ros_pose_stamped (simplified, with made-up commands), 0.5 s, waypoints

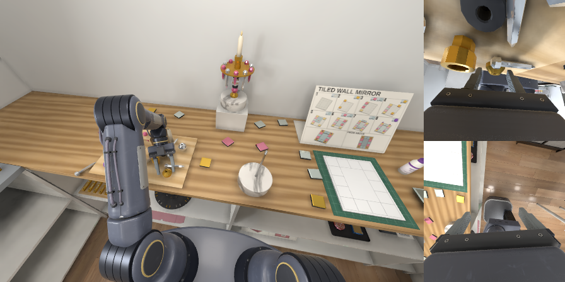R 118 -483 1192, 0 0 -100, -98 -21 0, 110. L 376 269 883, -67 -26 -69, 36 -93 0, 56. Base. Head 8 49. Camera 49 11 1504, 65 9 -75, 14 -99 0
right_pose: {position: {x: 0.1178, y: -0.4835, z: 1.1924}, orientation: {x: 0.778, y: -0.628, z: -0.001, w: 0.001}}
right_gripper: {position: 0.1100}
left_pose: {position: {x: 0.3759, y: 0.2693, z: 0.8830}, orientation: {x: 0.904, y: 0.168, z: -0.386, w: 0.071}}
left_gripper: {position: 0.0560}
base: {forward: 0.0000, left: 0.0000, turn_left: 0.000}
head: {pan: 0.141, tilt: 0.855}

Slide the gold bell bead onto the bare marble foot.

right_pose: {position: {x: 0.1178, y: -0.4837, z: 1.1923}, orientation: {x: 0.778, y: -0.628, z: 0.000, w: 0.001}}
left_pose: {position: {x: 0.3758, y: 0.2685, z: 0.8758}, orientation: {x: 0.905, y: 0.168, z: -0.385, w: 0.072}}
left_gripper: {position: 0.0370}
base: {forward: 0.0001, left: 0.0000, turn_left: 0.000}
